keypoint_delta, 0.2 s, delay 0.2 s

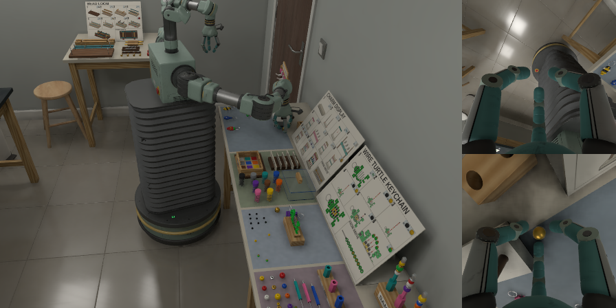R 312 1049 1617, 16 99 2, -83 14 -54, 36, tips 0 -26 147, 23 13 147, -23 13 146. L -103 831 2121, 0 100 0, 95 0 -32, 32, tips 0 24 146, 21 -12 147, -21 -12 147. Base. Camera 1867, 2 61 80, 100 -3 0

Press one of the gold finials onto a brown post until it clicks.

R500500500490502493510498506t500507500i494496500m505498500 L500500500500500500500500500t500500500i500500500m500500500 B500500500
